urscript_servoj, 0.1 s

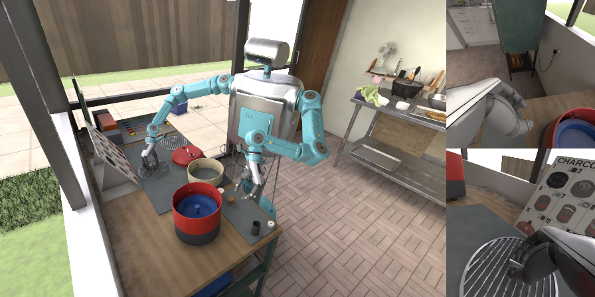R joints 54 68 -82 69 136 -22 -27, 502 -445 33, 3 42 -91, 100 -7 0, 26, tips 15 26 125, 21 67 125, 4 68 125. L joints 67 26 -59 95 32 -102 143, 598 153 222, 46 -40 -79, -20 -92 34, 25, tips 15 -27 124, 21 -67 126, 4 -67 125. Torso joints 349. Base. Camera 1184 386 832, -73 -41 -55, -51 86 5
servoj([0.9472, 1.1896, -1.4364, 1.2093, 2.3685, -0.3874, -0.4778]) # right
rq_move(186) # right
set_thumb([0.015, 0.026, 0.125]) # right
set_index([0.021, 0.067, 0.125]) # right
set_middle([0.004, 0.068, 0.125]) # right
servoj([1.1751, 0.4477, -1.0265, 1.6561, 0.5526, -1.7819, 2.4882]) # left
rq_move(188) # left
set_thumb([0.015, -0.027, 0.124]) # left
set_index([0.021, -0.067, 0.126]) # left
set_middle([0.004, -0.067, 0.125]) # left
set_torso([0.349])
set_base([0.000, 0.000, 0.0000])

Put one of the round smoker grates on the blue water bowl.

servoj([0.9457, 1.1888, -1.4355, 1.2089, 2.3691, -0.3860, -0.4785]) # right
rq_move(193) # right
set_thumb([0.015, 0.029, 0.125]) # right
set_index([0.021, 0.065, 0.125]) # right
set_middle([0.004, 0.065, 0.125]) # right
rq_move(187) # left
set_thumb([0.015, -0.026, 0.124]) # left
